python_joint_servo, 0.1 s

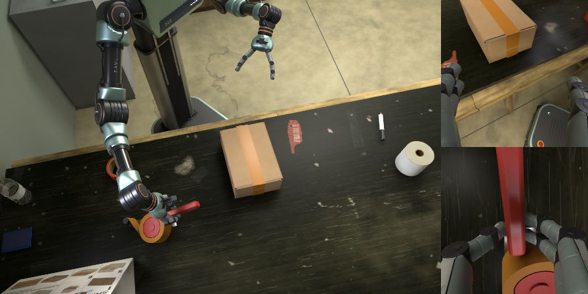R joints 31 42 52 56 -87 11, 553 -533 108, 22 30 -93, 81 -59 0, 15, tips 0 -16 145, 12 16 147, -12 16 147. L joints -11 15 128 61 -80 41, 411 99 197, 32 -76 -57, -92 -40 1, 126, tips 0 75 146, 12 -74 147, -12 -74 147. Torso joints 801. Base. Camera 986 -661 1318, -35 32 -88, 74 67 -5
right.servo_j([0.549, 0.741, 0.910, 0.983, -1.515, 0.200])
right.gripper.move(0.015)
right.move_thumb(0.000, -0.016, 0.145)
right.move_index(0.012, 0.016, 0.147)
right.move_middle(-0.012, 0.016, 0.147)
left.servo_j([-0.199, 0.268, 2.237, 1.061, -1.399, 0.714])
left.gripper.move(0.126)
left.move_thumb(0.000, 0.075, 0.146)
left.move_index(0.012, -0.074, 0.147)
left.move_middle(-0.012, -0.074, 0.147)
torso.move(0.801)
base.move(0.000, 0.000, 0.000)

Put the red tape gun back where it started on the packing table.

right.servo_j([0.598, 0.637, 0.874, 0.715, -1.512, 0.243])
right.gripper.move(0.001)
right.move_thumb(0.000, 0.010, 0.132)
right.move_index(0.012, -0.006, 0.137)
right.move_middle(-0.012, -0.009, 0.134)
left.servo_j([-0.200, 0.270, 2.238, 1.063, -1.398, 0.715])
left.move_index(0.012, -0.073, 0.147)
